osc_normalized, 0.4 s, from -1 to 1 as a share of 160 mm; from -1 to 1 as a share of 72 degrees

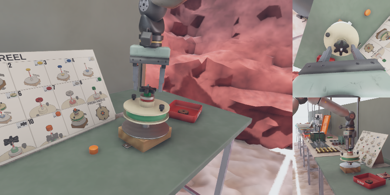R 621 14 176, 0 0 -100, 76 65 0, 64. Camera 243 425 333, 64 -69 -32, -72 -69 6

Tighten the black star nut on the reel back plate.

[0.001, 0.000, 0.002, 0.001, 0.004, 0.639, -0.16]
